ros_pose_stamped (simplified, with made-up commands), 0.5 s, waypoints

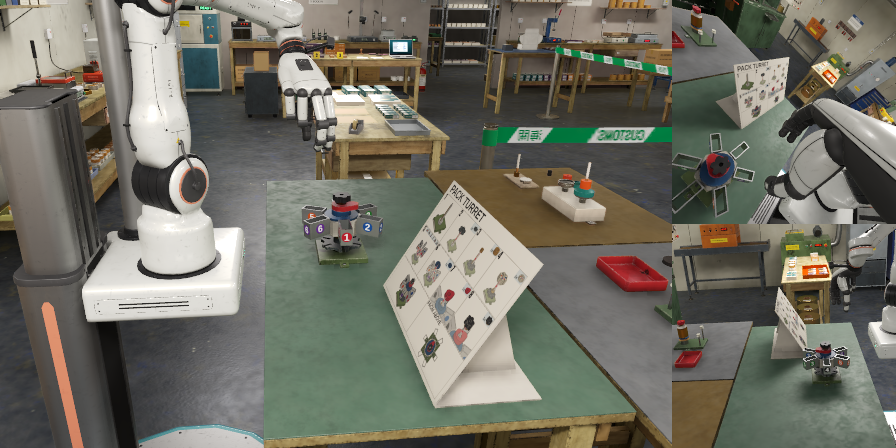R 360 201 1190, 1 0 -100, 29 -96 1, 80, tips 21 15 177, 34 117 178, 9 117 178, -14 57 94, -31 55 84. Base. Camera 269 -1055 1489, 11 92 -38, 99 -11 1
pose: {position: {x: 0.3598, y: 0.2008, z: 1.1897}, orientation: {x: 0.989, y: 0.148, z: 0.003, w: 0.002}}
gripper: {position: 0.0804}
thumb: {thumb_x: 0.0211, thumb_y: 0.0154, thumb_z: 0.1769}
index: {index_x: 0.0337, index_y: 0.1170, index_z: 0.1781}
middle: {middle_x: 0.0093, middle_y: 0.1171, middle_z: 0.1781}
ring: {ring_x: -0.0141, ring_y: 0.0569, ring_z: 0.0937}
little: {little_x: -0.0305, little_y: 0.0552, little_z: 0.0843}
base: {forward: 0.0000, left: 0.0000, turn_left: 0.000}

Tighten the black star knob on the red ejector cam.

finished: true
